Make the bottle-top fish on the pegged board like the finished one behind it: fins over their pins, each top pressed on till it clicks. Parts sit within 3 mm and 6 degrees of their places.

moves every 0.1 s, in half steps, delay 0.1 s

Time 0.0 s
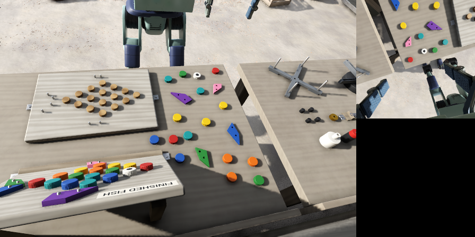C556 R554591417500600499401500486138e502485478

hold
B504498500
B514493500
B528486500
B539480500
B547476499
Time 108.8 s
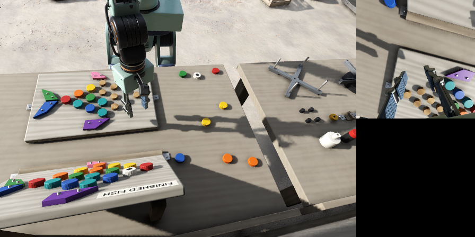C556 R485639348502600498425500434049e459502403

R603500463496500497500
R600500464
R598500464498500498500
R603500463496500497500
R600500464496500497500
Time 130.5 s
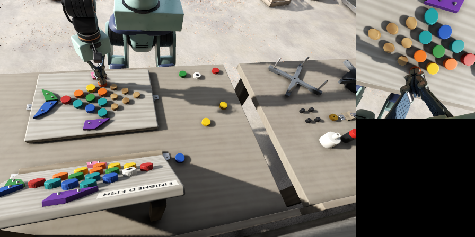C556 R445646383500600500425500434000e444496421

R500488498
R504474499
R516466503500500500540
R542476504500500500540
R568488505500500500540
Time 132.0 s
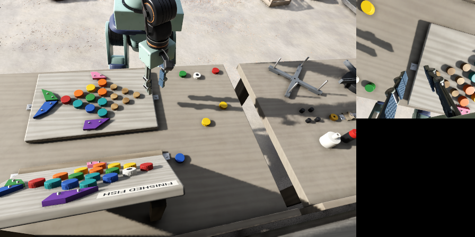C556 R499639373499600500425499434048e470494412

R569502428e522534449
R560502420e518538448
R549500414500498498500e516540450
R541500410e514542450
R532502406e511546451
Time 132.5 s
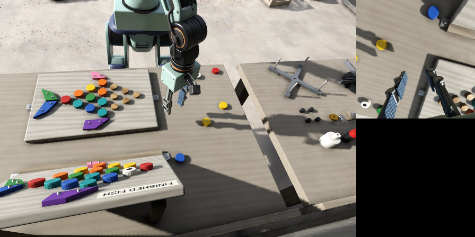C556 R515639352500600501425500433048e476504398

R525504403e509548451
R519506400e509554451
R513508401e509558453
R506512405e508560457
R504514415e509556461
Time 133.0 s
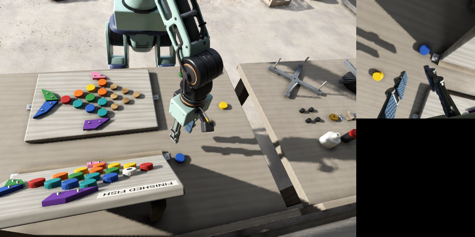C556 R521640328500600501426501433048e478518384

R501518431
R499520451
R499514473
hold
hold
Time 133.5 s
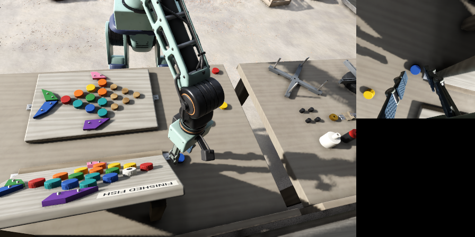C556 R521645312500600501426501433048e480531376

hold
R500518502
R500536502
R500540502
R500528500
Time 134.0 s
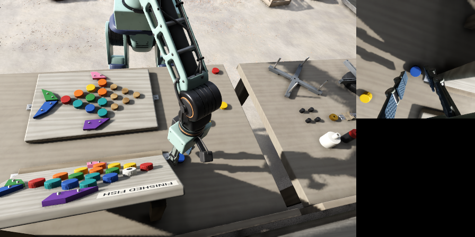C556 R521650312500600500426500433048e481533376

R500514500
hold
hold
R500500500500500500460
R500500500500500500460
R500500500500500500460
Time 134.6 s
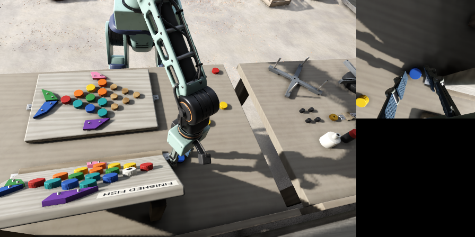C556 R521652312500600500426500433048e481534375

R500500500500500500460
R500500500500500500469
hold
R500498500
R500480502
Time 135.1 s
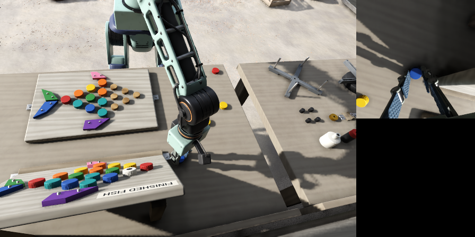C556 R521652312500600500426500433030e481534375

R499460506
R489448526
R478450553
R463460574
R453474585
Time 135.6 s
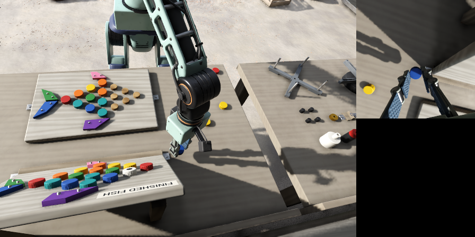C556 R519642318500600499426500433030e478524380

R445488587e460442549
R437496586
R428500578
R421502571
R415502561
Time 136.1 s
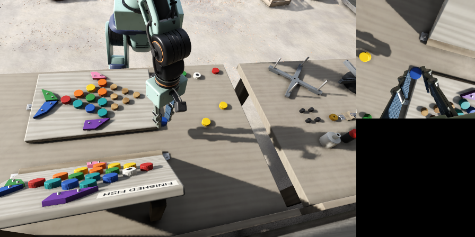C556 R503639341500600499426500433030e468508395

R408500554
R404502545
R402504536
R403506526
R413508518
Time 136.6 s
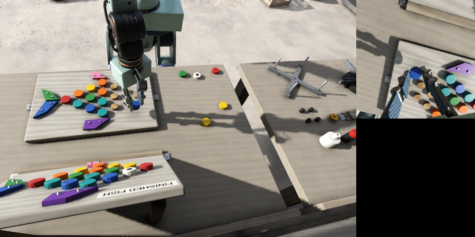C556 R478640355501600500426500433030e457501406

R427512511
R448514506
R473508501
R492502500
hold
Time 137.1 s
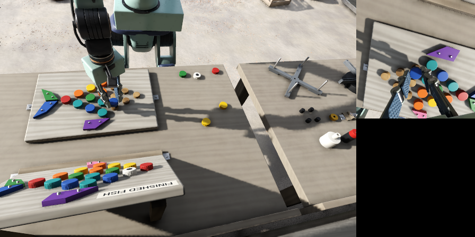C556 R461642357501600500426501433030e449501408

hold
R503506496
R505514495
R505518493e494512487
R503518494e494512487
